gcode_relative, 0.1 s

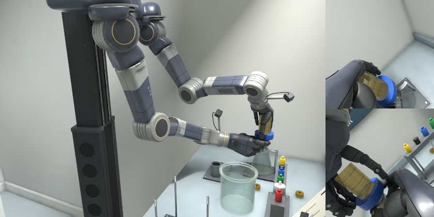R 537 101 142, 82 55 -18, 56 -83 0, 22, tips 15 22 124, 15 73 126, 6 44 68, -10 41 60, -22 40 55. L 544 102 179, 0 0 -100, -42 -91 0, 81, tips 15 1 124, 21 -95 126, 4 -95 125, -13 -95 121, -27 -94 108. Base. Camera 337 -882 555, -19 94 -28, 98 19 -4

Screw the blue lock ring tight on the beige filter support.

T1 G91 G1 X0.0 Y0.0 Z0.0 A0.0 B0.0 C0.0 S6.9
T1 M100 (index) -0.2 1.1 -0.7
T2 G91 G1 X0.0 Y-0.5 Z0.2 A-0.3 B0.1 C1.6 S60.9
T2 M100 (thumb) 0.0 -4.0 0.0
T2 M100 (index) 0.0 4.0 0.0
T2 M100 (middle) 0.0 5.0 0.0
T2 M100 (ring) 0.0 4.0 0.0
